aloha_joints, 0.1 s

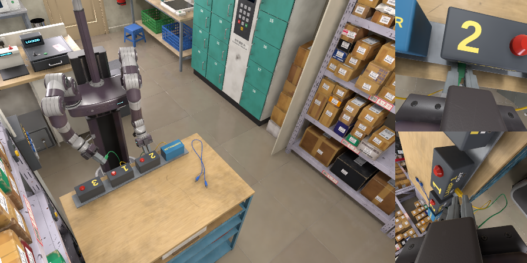R joints 18 48 38 114 -51 -55 67, 377 -142 112, 48 52 -71, -46 -54 -71, 7. L joints -16 27 81 73 20 -31 1, 398 129 47, 49 4 -87, 8 -100 0, 15. Torso joints 879. Base. Camera 1477 -242 1358, -59 40 -70, 52 85 5
[-0.287, 0.469, 1.415, 1.282, 0.354, -0.537, 0.012, 0.16, 0.313, 0.833, 0.660, 1.983, -0.897, -0.964, 1.169, 0.07, 0.879, 0.000, 0.000, 0.000]

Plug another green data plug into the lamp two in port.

[-0.292, 0.467, 1.425, 1.281, 0.352, -0.563, 0.020, 0.00, 0.313, 0.834, 0.659, 1.983, -0.898, -0.963, 1.171, 0.00, 0.879, 0.000, 0.000, 0.000]
